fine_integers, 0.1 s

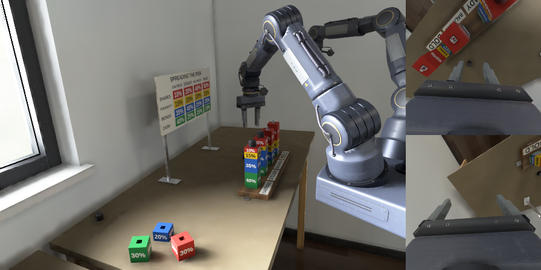R 578 -330 324, 17 2 -98, -11 99 0, 110. L 524 120 189, 0 1 -100, 23 97 1, 46. Base. Camera -318 910 493, 80 -52 -29, -56 -83 -6
57816,-33025,32438,-1694,29632,92,11000,52387,11963,18935,-3667,-31143,-103,4568,0,0,0

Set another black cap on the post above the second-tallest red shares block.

57816,-33006,32430,-1697,29633,88,11000,55721,10014,15357,-3878,-31189,-89,4568,-5,-2,-5
